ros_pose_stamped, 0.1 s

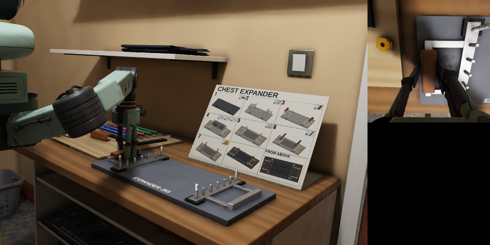R 525 -145 41, 0 0 -100, -1 -100 0, 41. Base. Camera -177 -998 354, 75 64 -19, 66 -75 5
pose: {position: {x: 0.5246, y: -0.1454, z: 0.0412}, orientation: {x: 1.000, y: -0.003, z: 0.000, w: 0.001}}
gripper: {position: 0.0414}
base: {forward: 0.0000, left: 0.0000, turn_left: 0.000}

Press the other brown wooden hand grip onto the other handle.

pose: {position: {x: 0.5247, y: -0.1454, z: 0.0468}, orientation: {x: 1.000, y: -0.002, z: 0.000, w: 0.001}}
